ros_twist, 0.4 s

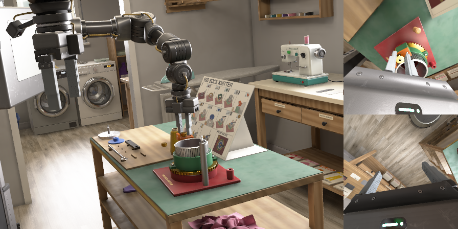R 396 -494 427, 0 0 -100, 0 100 0, 110. L 556 233 147, 0 0 -100, 92 -39 0, 22. Base. Camera 676 -1294 557, -10 97 -22, 99 8 -10

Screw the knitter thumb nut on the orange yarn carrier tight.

right_twist: {linear: {x: 0.000, y: 0.000, z: 0.000}, angular: {x: 0.00, y: 0.00, z: 0.00}}
right_gripper: {position: 0.110}
left_twist: {linear: {x: 0.007, y: -0.010, z: 0.000}, angular: {x: 0.00, y: 0.00, z: -1.94}}
left_gripper: {position: 0.000}
cmd_vel: {linear: {x: 0.000, y: 0.000}, angular: {z: 0.000}}
